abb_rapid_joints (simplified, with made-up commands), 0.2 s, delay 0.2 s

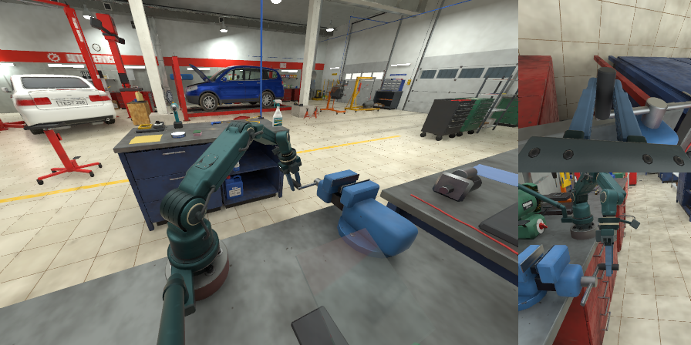R joints -36 56 61 -16 49 135, 415 199 920, 34 0 -94, 94 0 34, 21. Camera 35 -316 1315, 34 82 -47, 92 -38 0
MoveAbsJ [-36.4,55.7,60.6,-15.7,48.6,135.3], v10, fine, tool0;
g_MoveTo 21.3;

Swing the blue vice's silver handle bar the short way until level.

MoveAbsJ [-36.4,54.6,59.6,-15.4,50.5,134.6], v30, fine, tool0;
g_MoveTo 15.5;
